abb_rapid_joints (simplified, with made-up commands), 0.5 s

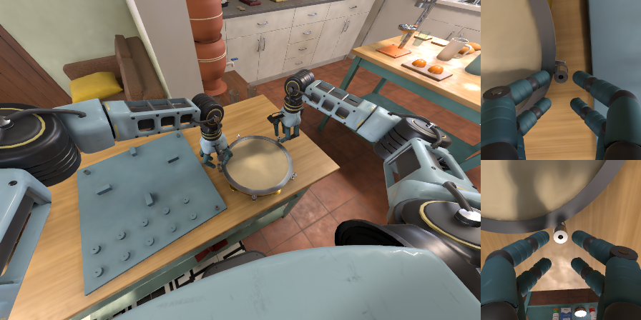R joints 63 56 -63 87 -105 93 -159, 516 -337 69, 0 -1 -100, 99 10 0, 24, tips 18 -20 131, 19 20 131, -19 20 131, -19 -20 131. L joints 99 1 -113 74 -74 71 163, 477 -46 68, 0 0 -100, -7 100 0, 25, tips 19 21 131, 19 -20 131, -19 -20 131, -19 20 131. Torso joints 683. Base. Head -18 54. Camera 124 -24 553, 55 -17 -82, -30 -95 0
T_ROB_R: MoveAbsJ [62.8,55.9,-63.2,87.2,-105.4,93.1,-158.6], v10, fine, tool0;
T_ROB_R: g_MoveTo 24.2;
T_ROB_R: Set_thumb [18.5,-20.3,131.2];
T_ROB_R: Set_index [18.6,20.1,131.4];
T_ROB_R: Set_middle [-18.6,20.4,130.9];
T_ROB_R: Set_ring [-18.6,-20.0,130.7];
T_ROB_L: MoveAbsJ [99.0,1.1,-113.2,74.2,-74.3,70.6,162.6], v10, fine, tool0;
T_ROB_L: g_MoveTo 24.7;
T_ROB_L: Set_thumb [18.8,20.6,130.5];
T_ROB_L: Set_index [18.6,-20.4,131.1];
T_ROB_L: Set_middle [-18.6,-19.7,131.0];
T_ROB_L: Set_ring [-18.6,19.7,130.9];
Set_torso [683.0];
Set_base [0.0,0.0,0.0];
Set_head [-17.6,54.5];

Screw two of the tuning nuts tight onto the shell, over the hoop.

T_ROB_R: MoveAbsJ [62.2,56.0,-63.3,87.2,-105.9,92.2,-158.0], v10, fine, tool0;
T_ROB_R: g_MoveTo 0.0;
T_ROB_R: Set_thumb [18.5,-10.4,131.2];
T_ROB_R: Set_index [18.6,8.6,131.5];
T_ROB_R: Set_middle [-18.6,12.0,130.9];
T_ROB_R: Set_ring [-18.6,-12.2,131.7];
T_ROB_L: MoveAbsJ [98.5,0.9,-113.5,74.0,-74.6,70.2,162.6], v10, fine, tool0;
T_ROB_L: g_MoveTo 8.5;
T_ROB_L: Set_thumb [18.8,12.9,130.5];
T_ROB_L: Set_index [18.6,-10.7,131.0];
T_ROB_L: Set_middle [-18.6,-10.3,130.9];
T_ROB_L: Set_ring [-18.6,11.3,130.9];
Set_base [0.0,0.2,0.0];
